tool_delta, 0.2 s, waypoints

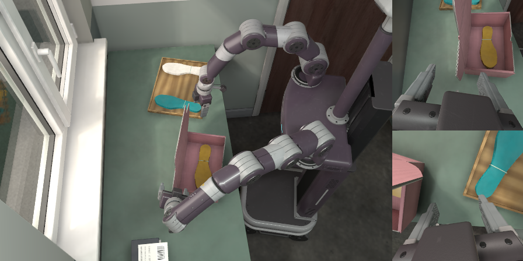R 24 1416 995, -12 99 -5, -34 1 94, 75. L -80 1287 528, -8 68 73, 95 27 -14, 80. Base. Camera 1541, 0 85 52, 100 0 0

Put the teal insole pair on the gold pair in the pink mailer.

R510529505497501518500 L500500500 B500500500
